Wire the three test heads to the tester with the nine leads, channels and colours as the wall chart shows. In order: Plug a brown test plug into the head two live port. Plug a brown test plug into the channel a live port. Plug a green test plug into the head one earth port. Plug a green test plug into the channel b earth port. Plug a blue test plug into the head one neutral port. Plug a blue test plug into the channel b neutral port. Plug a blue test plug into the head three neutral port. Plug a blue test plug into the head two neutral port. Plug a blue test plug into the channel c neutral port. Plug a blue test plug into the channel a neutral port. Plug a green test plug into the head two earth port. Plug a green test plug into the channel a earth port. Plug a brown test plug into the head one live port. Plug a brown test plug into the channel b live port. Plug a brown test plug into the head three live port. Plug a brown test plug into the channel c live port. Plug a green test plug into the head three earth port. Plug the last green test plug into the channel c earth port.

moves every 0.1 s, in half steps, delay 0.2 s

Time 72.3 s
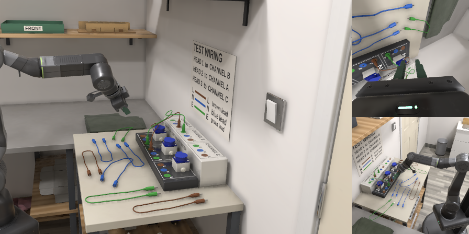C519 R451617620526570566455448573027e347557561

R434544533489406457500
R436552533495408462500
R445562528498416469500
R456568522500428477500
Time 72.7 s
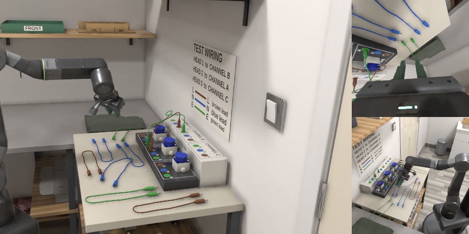C519 R437626628504573568405481526027e349557562

R471566516501444487500
R483556513500460494500
R491538515501480496500
R492520517500494498500
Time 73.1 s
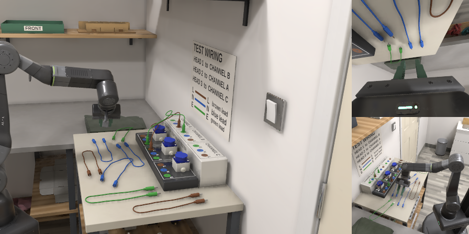C519 R428640633481575563404498473027e358559567

R493508512
R496504509
hold
hold
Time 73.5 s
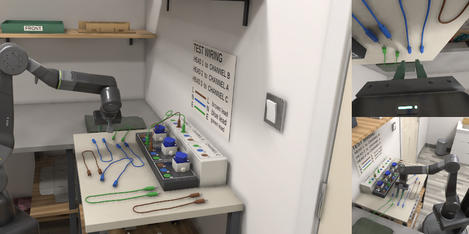C519 R426646636476575561407500464027e362560570

hold
R494520510
R491540521
R491548521
